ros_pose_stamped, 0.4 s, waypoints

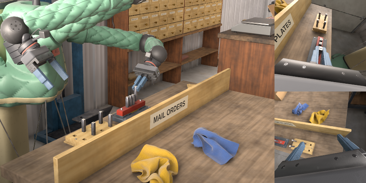R 343 -631 283, 66 -10 -74, -12 -99 3, 110. L 559 -177 121, -40 -71 -57, -87 50 0, 11. Base. Camera 710 -1786 653, -9 94 -32, 100 10 2
right_pose: {position: {x: 0.3432, y: -0.6310, z: 0.2830}, orientation: {x: 0.932, y: -0.049, z: 0.357, w: 0.036}}
right_gripper: {position: 0.1100}
left_pose: {position: {x: 0.5594, y: -0.1767, z: 0.1210}, orientation: {x: 0.444, y: -0.768, z: 0.233, w: 0.398}}
left_gripper: {position: 0.0110}
base: {forward: 0.0000, left: 0.0000, turn_left: 0.000}

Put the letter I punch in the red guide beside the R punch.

right_pose: {position: {x: 0.3437, y: -0.6307, z: 0.2833}, orientation: {x: 0.932, y: -0.048, z: 0.357, w: 0.036}}
left_pose: {position: {x: 0.5594, y: -0.1767, z: 0.1090}, orientation: {x: 0.445, y: -0.769, z: 0.227, w: 0.399}}
left_gripper: {position: 0.0000}
